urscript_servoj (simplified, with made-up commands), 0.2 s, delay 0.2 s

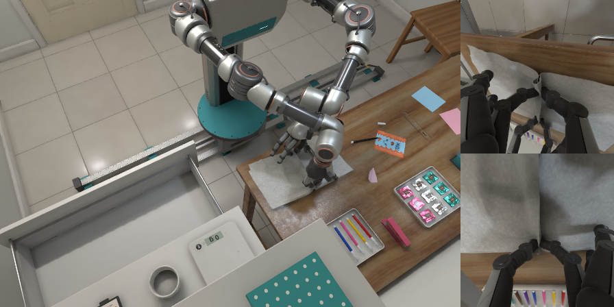R joints 90 -4 -108 34 99 -78 -53, 785 -104 768, 11 -5 -99, 1 100 -5, 0, tips 0 -6 145, 23 93 137, 0 10 146, -23 90 139. L joints 99 5 -116 67 -74 44 148, 644 -102 777, 27 -35 -90, 7 93 -35, 0, tips 0 11 143, 23 -78 145, 0 -4 141, -23 -77 145. Torso joints 528. Base. Camera 1056 -612 1857, -43 24 -87, 48 88 1
right: servoj([1.5766, -0.0632, -1.8834, 0.5875, 1.7288, -1.3532, -0.9172])
right: rq_move(255)
right: set_thumb([0.000, -0.006, 0.145])
right: set_index([0.023, 0.093, 0.137])
right: set_middle([0.000, 0.010, 0.146])
right: set_ring([-0.023, 0.090, 0.139])
left: servoj([1.7227, 0.0801, -2.0292, 1.1701, -1.2866, 0.7727, 2.5748])
left: rq_move(255)
left: set_thumb([0.000, 0.011, 0.143])
left: set_index([0.023, -0.078, 0.145])
left: set_middle([0.000, -0.004, 0.141])
left: set_ring([-0.023, -0.077, 0.145])
set_torso([0.528])
set_base([0.000, 0.000, 0.0000])

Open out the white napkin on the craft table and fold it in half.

right: servoj([1.5955, -0.0466, -1.8728, 0.6009, 1.7640, -1.3634, -0.9276])
right: set_thumb([0.000, 0.029, 0.119])
right: set_index([0.023, 0.084, 0.141])
right: set_middle([0.000, -0.040, 0.105])
right: set_ring([-0.023, 0.086, 0.142])
left: servoj([1.7366, 0.0858, -2.0085, 1.1753, -1.2867, 0.7973, 2.5762])
left: set_thumb([0.000, -0.018, 0.124])
left: set_middle([0.000, 0.033, 0.112])
set_base([0.000, 0.000, 0.0002])
